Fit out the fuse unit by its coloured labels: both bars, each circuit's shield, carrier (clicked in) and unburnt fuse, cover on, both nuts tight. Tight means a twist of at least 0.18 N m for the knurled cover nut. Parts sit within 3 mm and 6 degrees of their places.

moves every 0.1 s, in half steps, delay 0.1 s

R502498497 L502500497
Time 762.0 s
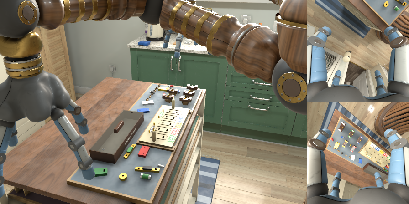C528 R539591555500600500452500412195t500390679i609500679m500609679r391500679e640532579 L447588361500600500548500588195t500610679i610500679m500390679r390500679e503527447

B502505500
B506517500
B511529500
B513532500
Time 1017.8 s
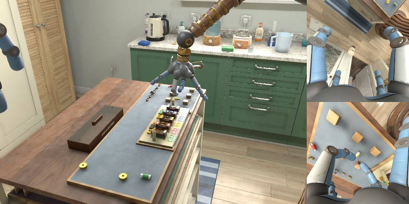C528 R531654563489599504463499407024t500478663i644500659m500522663r353500657e621520570 L429539339500600500548500588195t500610679i610500679m500390679r390500679e482478427

R499506497502482504500
R499504497501490503500
R502502497502494501500
hold
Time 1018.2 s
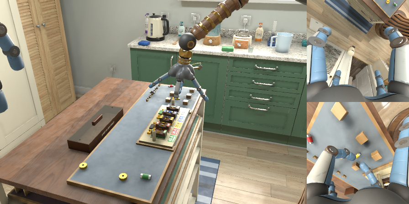C528 R531656563487599503474500403024t500478663i644500659m500522663r353500657e621520570 L429539339500600500548500588195t500610679i610500679m500390679r390500679e482478427

hold
R501498498500500500500
R501498498
hold
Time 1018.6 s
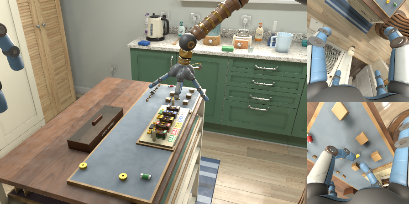C528 R531656563487599504476500403024t500478663i644500659m500522663r353500657e621520570 L429539339500600500548500588195t500610679i610500679m500390679r390500679e482478427

hold
R503504499
R503510502
R503518502e504534493
R501524498e513550489
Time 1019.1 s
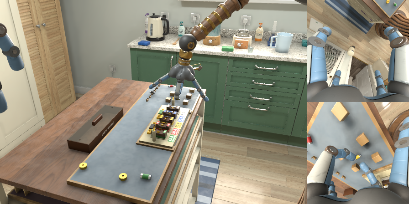C528 R531658564487599504476500403024t500478663i644500659m500522663r353500657e622523569 L429539339500600500548500588195t500610679i610500679m500390679r390500679e482477427

R502522497e508544491
R501516498e498524495
hold
hold
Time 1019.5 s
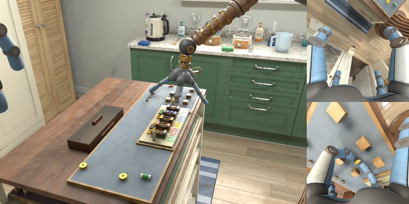C528 R531662564487599503476500403023t500479663i644500659m500522663r353500657e624529568 L429539339500600500548500588195t500610679i610500679m500390679r390500679e482478427

hold
R500500496
R500500496
hold
Rt500499501
hold
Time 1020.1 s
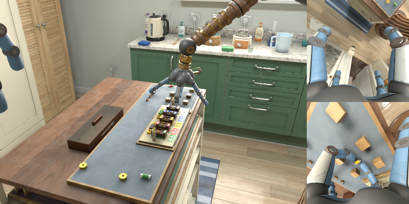C528 R531662564487599504476500403023t500479663i644500659m500521662r353500657e624529568 L429539339500600500548500588195t500610679i610500679m500390679r390500679e482478427

hold
Rt500504501i502500498m500496501
Rt500505500
Rm500495500
Rt500505500m500495500
Rt500505500m500495500
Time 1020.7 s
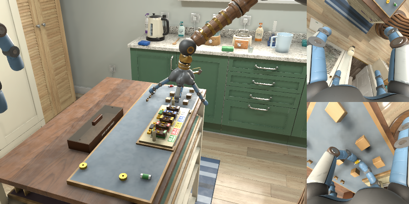C528 R531662564487599503476500403012t500484662i643500660m500516662r353500657e624529568 L429539339500600500548500588195t500610679i610500679m500390679r390500679e482478427

hold
Rt500504501m500496501
Rt500500499i502500498m500499499r501500501
Rt500502498i499500501m500496497r506500505
